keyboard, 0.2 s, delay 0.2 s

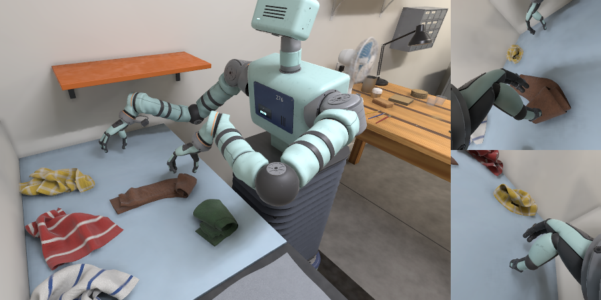R -412 573 897, -11 99 -8, -82 -14 -56, 53, tips 12 7 104, 18 72 105, 3 72 105. L -115 528 711, -5 100 1, 100 5 -2, 49, tips 13 -8 104, 18 -70 105, 3 -70 105. Base. Camera 1414, 2 53 85, 100 -3 0

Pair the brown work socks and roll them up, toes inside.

L> d4 f10 e2 j5 x1 thumb 0 -1 0
